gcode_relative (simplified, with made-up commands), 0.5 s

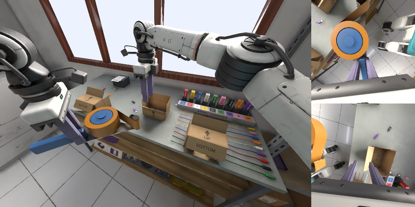R 577 -24 197, 0 0 -100, 88 -47 0, 46. L 386 210 186, 2 -3 -100, -94 -33 0, 22. Base. Head -7 38. Camera 156 -11 480, 78 -9 -61, -12 -99 0

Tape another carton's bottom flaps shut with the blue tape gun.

T1 G91 G1 X-0.1 Y1.1 Z-0.2
T2 G91 G1 X0.1 Y0.4 Z0.1 A-0.3 B0.0 C0.0 S0.0
M100 (base) 0.0 0.0 10.0
